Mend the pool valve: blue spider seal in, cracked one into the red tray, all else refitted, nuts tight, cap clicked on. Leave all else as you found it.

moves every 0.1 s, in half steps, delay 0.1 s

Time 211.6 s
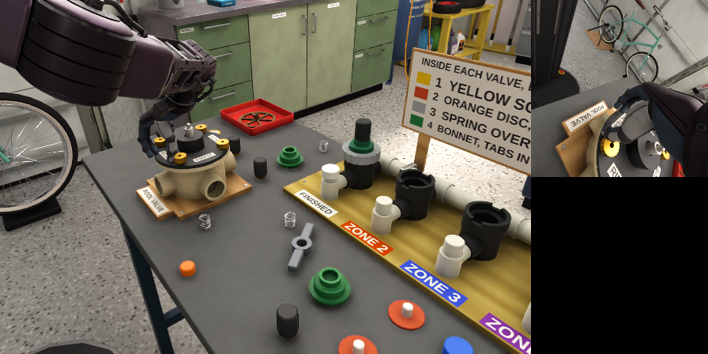C532 R447588421500600500414500551035t519516604i520564605m505564605r492534555l482533550e454523352

R535500503t493499500
R535500487t494495501
R522500471t497491501
R503500465t499490501
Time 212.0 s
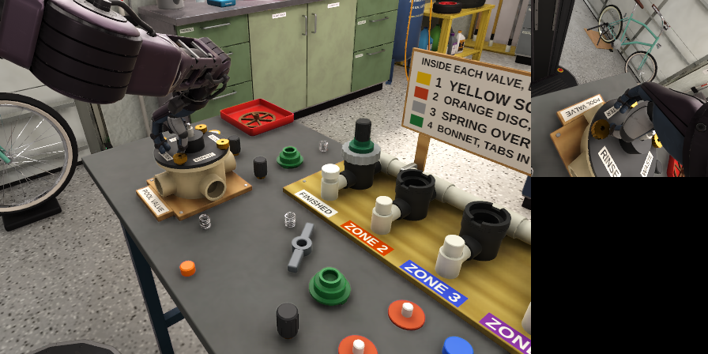C532 R453588423499600500414500551028t511523603i520564605m505564605r492534555l482533550e455523354

R484500468t503491501
R467500478t505495501
R460500497t506499501
R463500517t506504501
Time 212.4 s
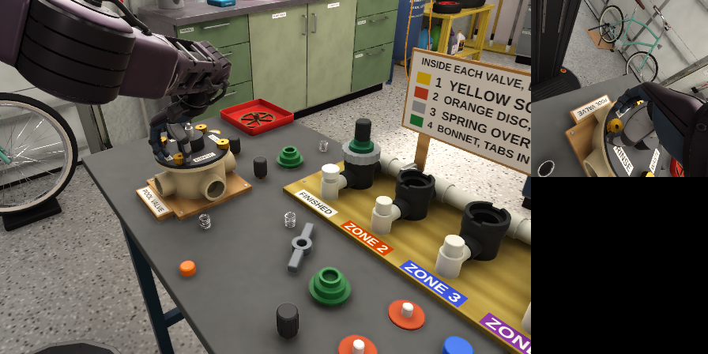C532 R452588417500600500414500551042t509509604i520564605m505564605r492534555l482533550e454521349

R476498532t504507500
R492498539t500509500e504508528
R513500535t496508499
R528500525t493505499
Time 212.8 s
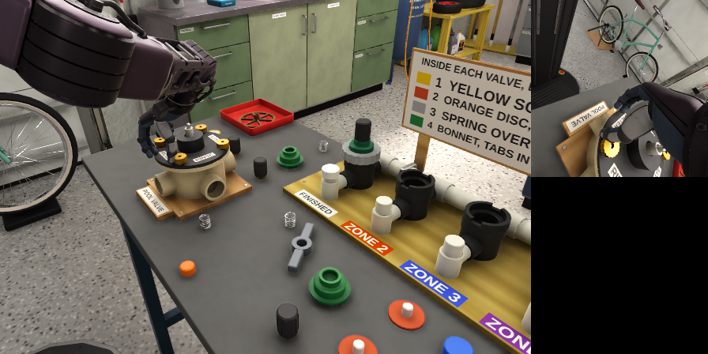C532 R446588421499600500414500551038t520513605i520564605m505564605r492534555l482533550e454523351

R538500504t493500500
R539500487t494496500
R525500469t497494501
R511500465t499493501
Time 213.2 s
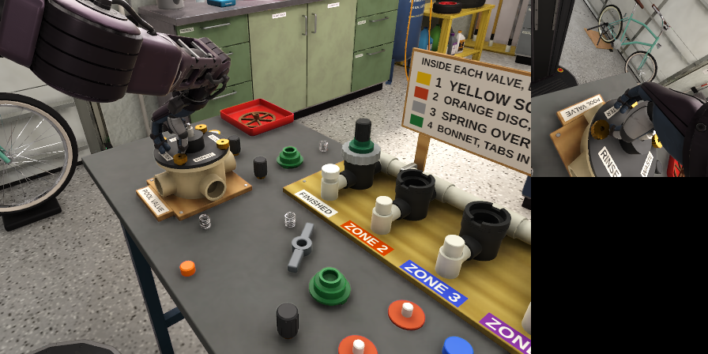C532 R453588423499600500414500551029t511522604i520564605m505564605r492534555l482533550e455523354

R502500473t503493501
Rt505495501
Rt504498500
Rt502501500
